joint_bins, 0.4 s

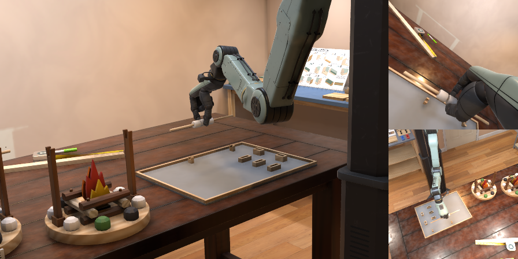R joints 26 26 88 10 -77 -16, 690 -237 1068, 0 -1 -100, 99 -16 1, 9, tips 20 36 148, 22 74 150, 8 54 76, -14 51 68. Torso joints 831. Base. Camera -618 1059 1504, 70 -67 -25, -70 -71 -5

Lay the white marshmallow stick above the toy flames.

100 111 178 111 99 157 0 128 128 128 128 128 128 128 128 128 128 128 128 128 128 128 128
